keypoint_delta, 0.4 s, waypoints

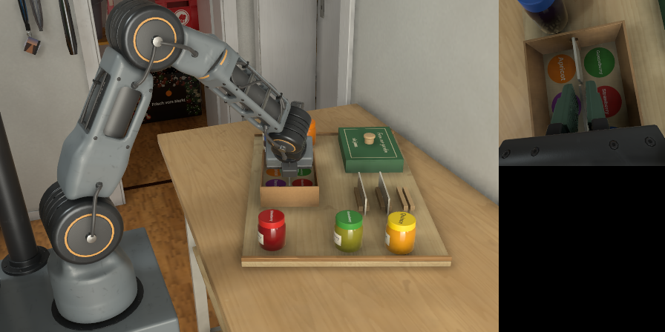R 64 556 1063, 3 76 65, 100 0 -5, 14. Camera 613, -2 46 89, 100 4 0

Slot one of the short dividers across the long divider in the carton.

R512446492499498505519494503
